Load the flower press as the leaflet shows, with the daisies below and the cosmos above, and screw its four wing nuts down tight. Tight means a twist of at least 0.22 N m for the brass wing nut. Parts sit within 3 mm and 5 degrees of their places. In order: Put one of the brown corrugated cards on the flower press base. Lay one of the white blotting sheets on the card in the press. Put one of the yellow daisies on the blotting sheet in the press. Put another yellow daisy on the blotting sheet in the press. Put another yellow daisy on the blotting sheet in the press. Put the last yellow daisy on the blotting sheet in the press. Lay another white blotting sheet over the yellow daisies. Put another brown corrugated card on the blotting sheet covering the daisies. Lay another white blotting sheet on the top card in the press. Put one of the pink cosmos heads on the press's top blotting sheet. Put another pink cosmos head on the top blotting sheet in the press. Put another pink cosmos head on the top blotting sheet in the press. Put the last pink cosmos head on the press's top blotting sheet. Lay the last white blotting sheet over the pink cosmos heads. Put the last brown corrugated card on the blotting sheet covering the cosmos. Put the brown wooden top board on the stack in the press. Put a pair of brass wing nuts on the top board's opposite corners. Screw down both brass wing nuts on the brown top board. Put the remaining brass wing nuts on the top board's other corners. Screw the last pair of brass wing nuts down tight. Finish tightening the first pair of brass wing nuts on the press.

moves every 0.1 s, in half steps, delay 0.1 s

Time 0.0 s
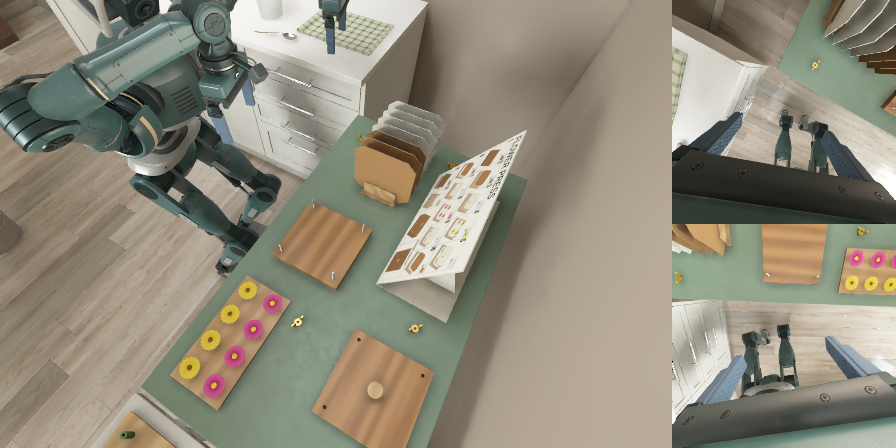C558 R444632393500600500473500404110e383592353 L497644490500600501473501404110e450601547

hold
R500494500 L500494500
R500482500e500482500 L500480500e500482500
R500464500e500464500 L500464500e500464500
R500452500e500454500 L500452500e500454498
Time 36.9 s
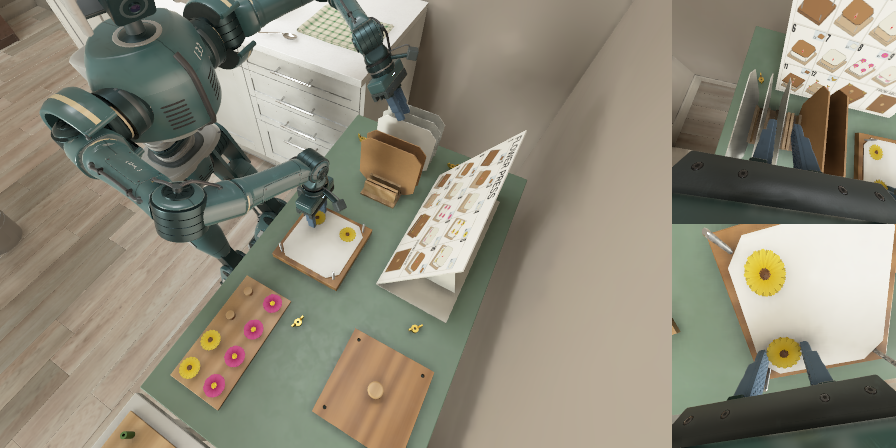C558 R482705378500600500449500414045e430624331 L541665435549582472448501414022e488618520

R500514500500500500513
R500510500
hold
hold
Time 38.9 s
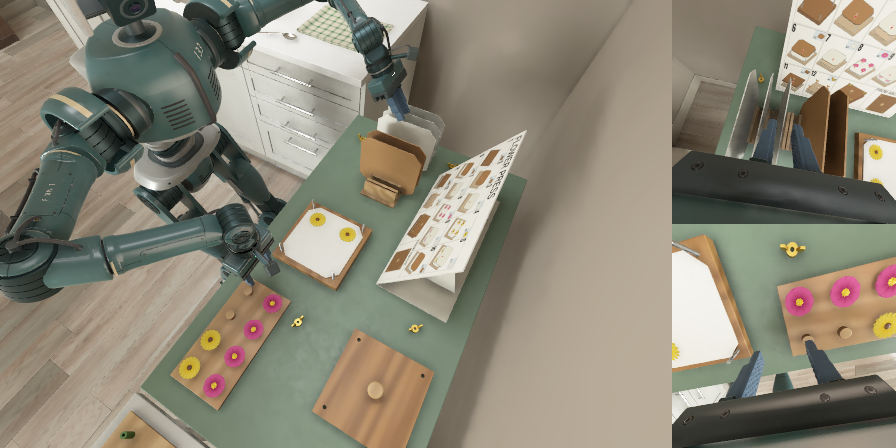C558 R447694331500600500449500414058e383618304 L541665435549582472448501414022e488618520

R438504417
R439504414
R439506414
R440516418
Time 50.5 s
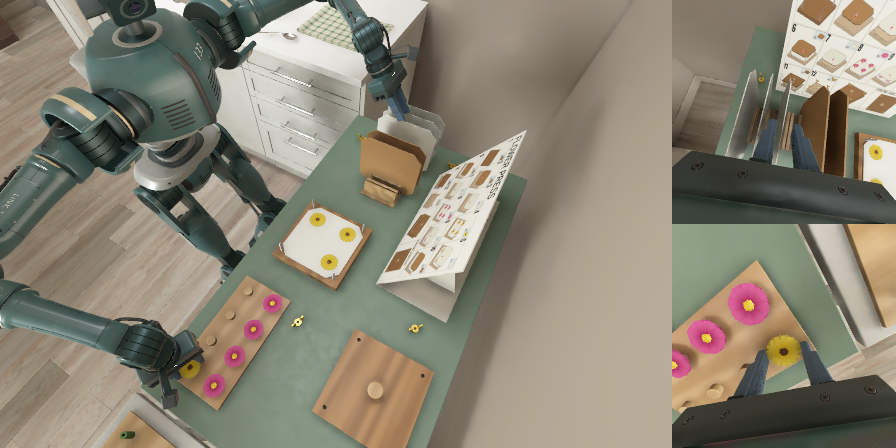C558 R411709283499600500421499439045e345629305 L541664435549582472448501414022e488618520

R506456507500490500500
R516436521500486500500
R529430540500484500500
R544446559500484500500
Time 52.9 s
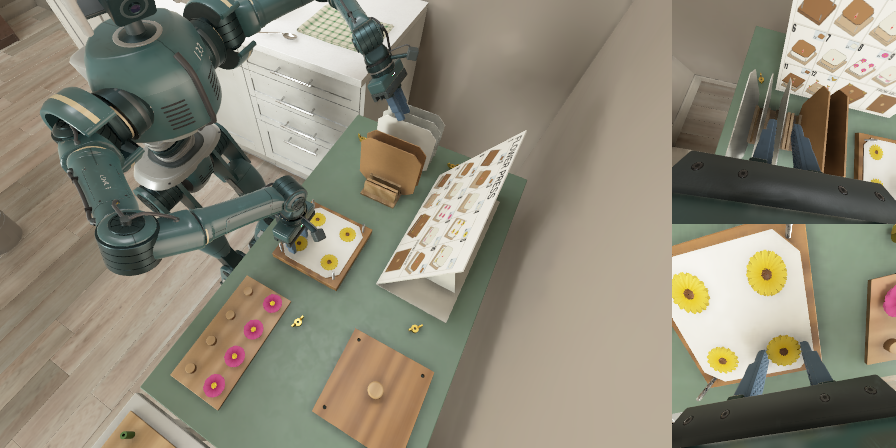C558 R470705358499600500449499414045e414623316 L541664435549582472448501414022e488618520

R500500500
hold
R500504498
R498512499
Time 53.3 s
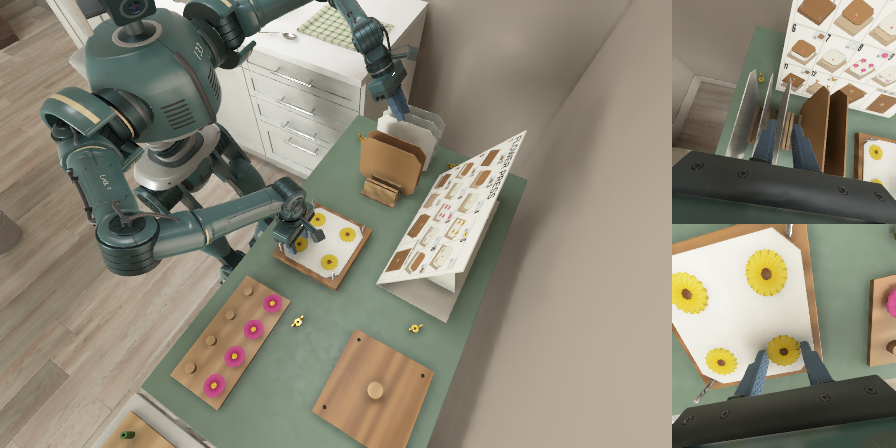C558 R470705358500600499449500414045e414623316 L541664435549582472448501414022e488618520

R498512500500500500513
R500506500
R500502500
hold
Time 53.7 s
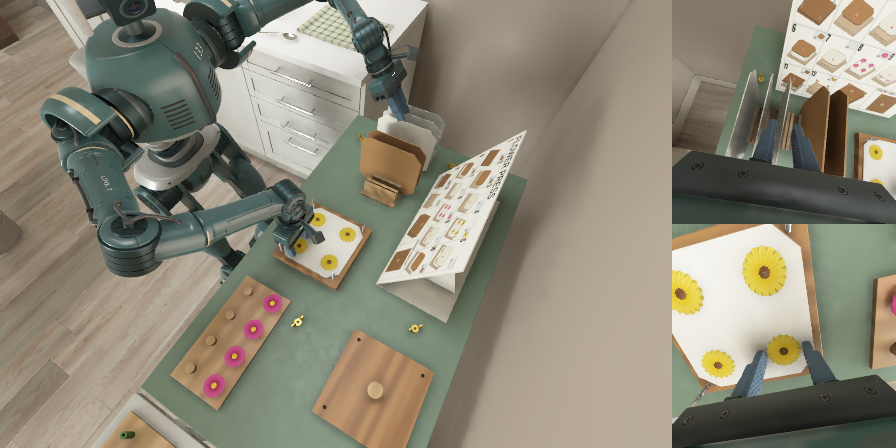C558 R469707358500600500449500414055e414624316 L541665435549582472448501414022e488618520

hold
hold
R507478494 L509516494502500500500
R515458486 L518530489
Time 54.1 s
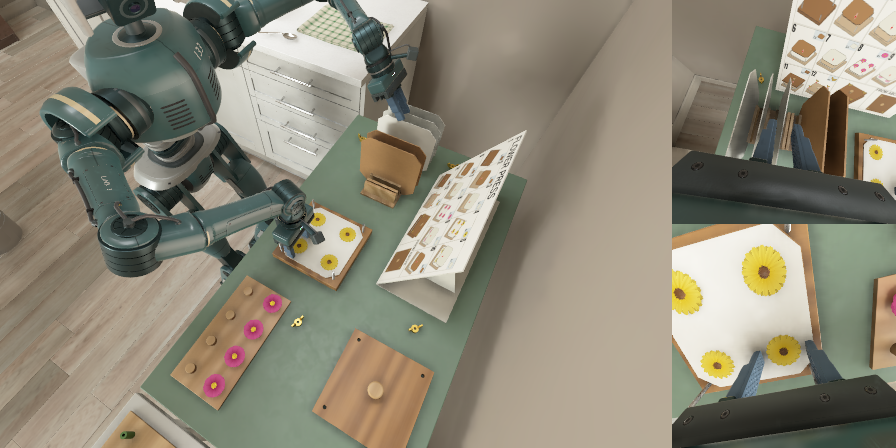C558 R469707357500600499449499414058e414624316 L542665435549582472448502414022e488618520

R533464461 L520536489504500499500
R541482436 L518530491504500499478
R513496422 L509518494
R477504419 L503500497
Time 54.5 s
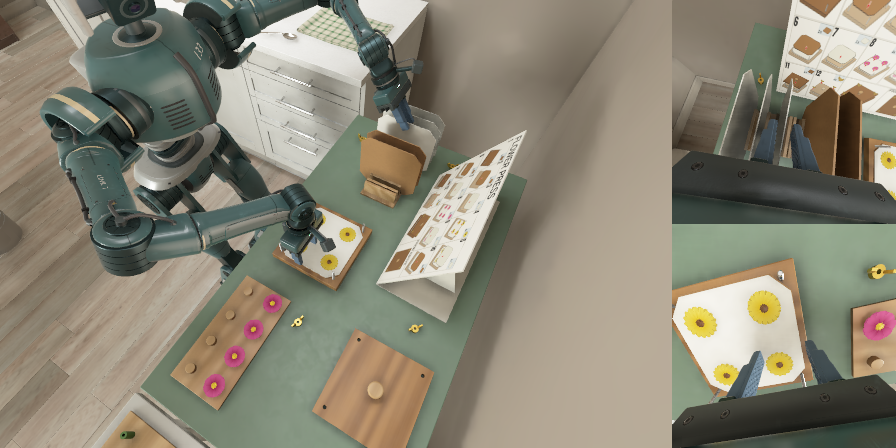C558 R476701347500600499449499414058e413622315 L546672433550583474448504414016e490620516

R463514429 L500466500
R469526444e459506477 L500434500
R484534469e488508493 L500410500
R496532493 L500396500
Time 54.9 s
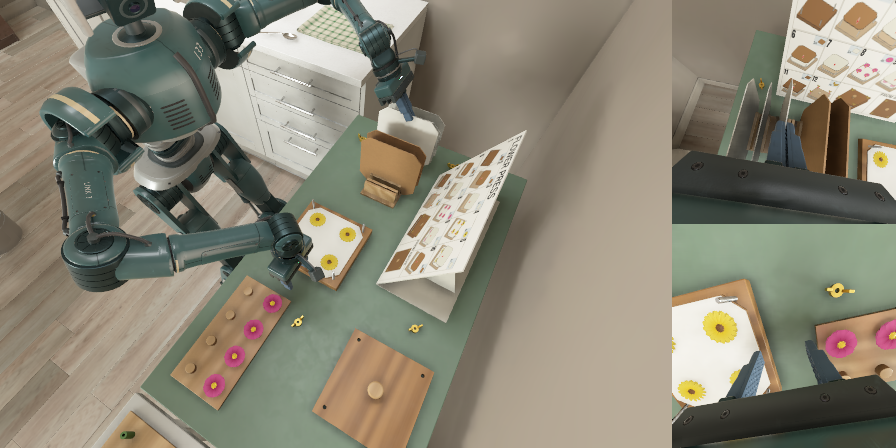C558 R469705333500600500449500414058e403624310 L546662432550583474448504414001e490618516

R501520504 L500390500
L500390500e495458489
R500500500 L500390500500500498500e494454485
R500500500 L497394497498500500500e496458483
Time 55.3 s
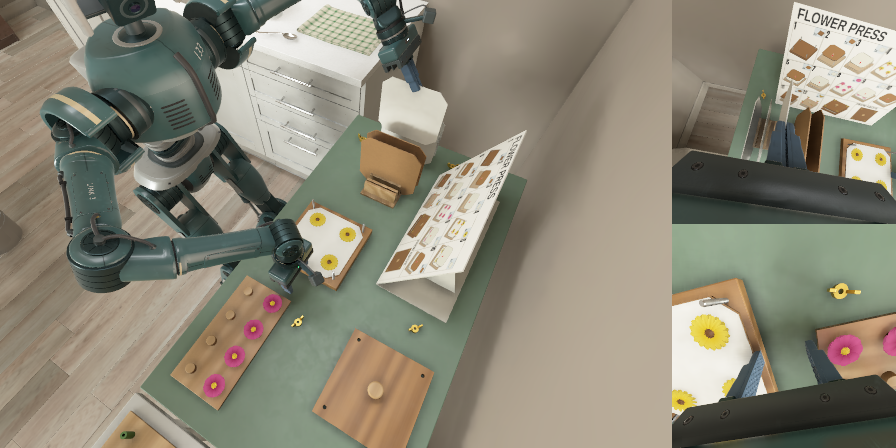C558 R469708333500600499449499414058e404625310 L546639432550583474448504414001e489610514

L485410483491500504500
L472432464484500508500
L455472445477500514500
L443506432470500518500
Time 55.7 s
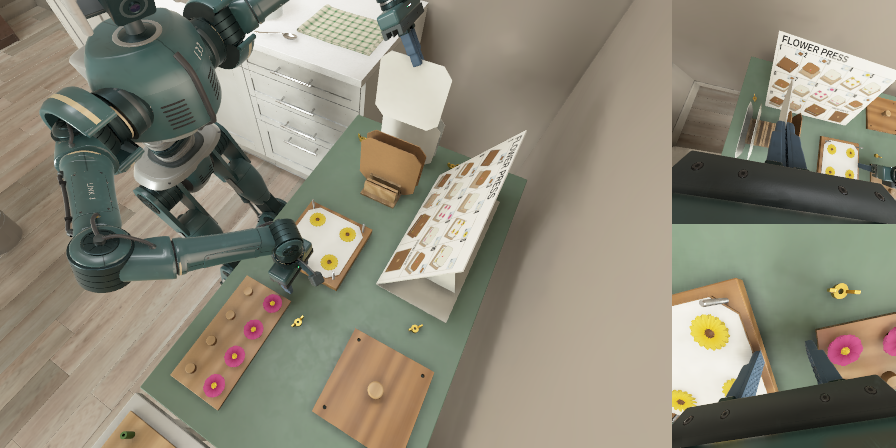C558 R469708333500600499449499414058e404625310 L542621427546582467449494414001e489603510

L440524427468500519500e506516499
L438528427468500519500e504516501
L438534427466500519500e506522500
L439542431466500519500
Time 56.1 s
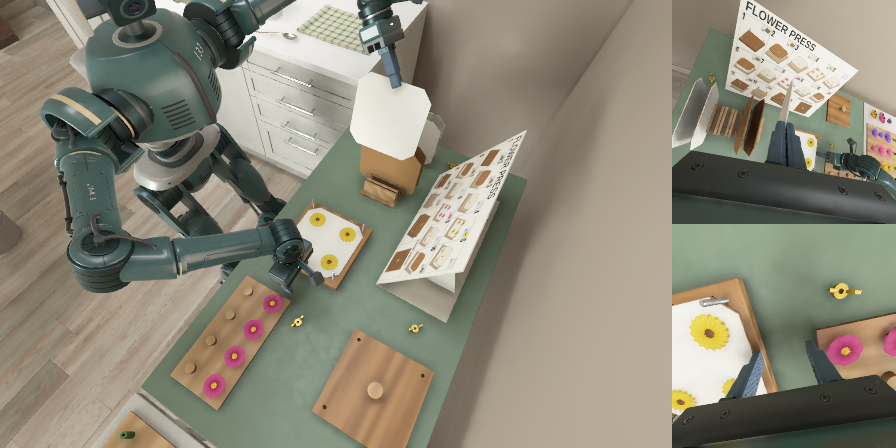C558 R469708333500600499449499414058e404625310 L528626411535578448452467419001e490606509

L440556435466500519500
L443568438468500519500
L449578447470500518500
L453584454473500515500
